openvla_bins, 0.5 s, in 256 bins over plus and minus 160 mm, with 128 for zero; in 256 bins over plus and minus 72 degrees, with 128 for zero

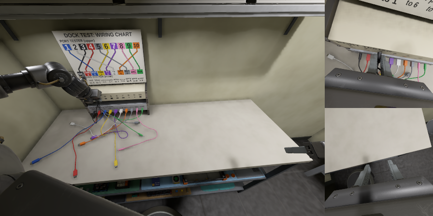R 504 157 432, -2 36 93, 100 -4 4, 50. L -402 -51 724, -3 23 97, 100 -4 4, 11. Base. Camera 654, 0 -73 -69

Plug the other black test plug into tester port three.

128 128 128 128 128 128 116 128 127 128 128 128 128 52 128 128 128
